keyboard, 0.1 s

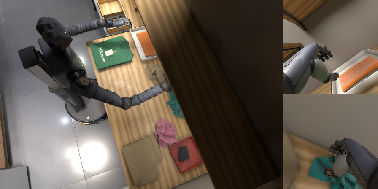R 386 1302 477, 19 98 3, 97 -19 13, 53, tips 15 13 124, 21 81 125, 4 81 125, -13 81 121, -27 84 110. L -30 1172 976, 70 70 9, -70 71 -9, 52, tips 15 -13 125, 21 -80 125, 4 -81 125, -13 -81 122, -28 -83 110. Base. Camera 2136, 7 95 32, 100 -7 0

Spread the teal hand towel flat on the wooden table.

R> d4 f10 e1 x1 thumb 0 1 0 middle 1 1 0 little 0 -1 0
